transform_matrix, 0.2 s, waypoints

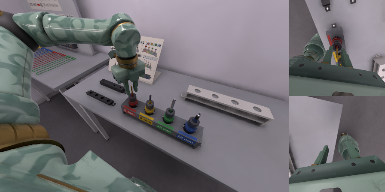R 314 -403 1053, 0 0 -100, -92 -40 0, 55. L 407 233 1031, 0 -1 -100, 89 -45 0, 26. Base. Head 28 46. Camera 163 38 1311, 61 33 -72, 48 -88 0
right matrix: 0.396 -0.918 -0.004 0.314 -0.918 -0.396 -0.002 -0.403 0.000 0.004 -1.000 1.053; gripper: 0.055
left matrix: 0.452 0.892 0.000 0.407 0.892 -0.452 -0.007 0.233 -0.006 0.003 -1.000 1.031; gripper: 0.026
base: 0.000 0.000 0.000
head: 0.497 0.799

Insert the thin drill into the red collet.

right matrix: 0.396 -0.918 0.001 0.314 -0.918 -0.396 0.005 -0.402 -0.004 -0.003 -1.000 1.053
left matrix: 0.447 0.894 0.002 0.407 0.894 -0.447 0.004 0.233 0.005 0.000 -1.000 1.061
base: 0.000 0.000 -0.001
head: 0.495 0.799
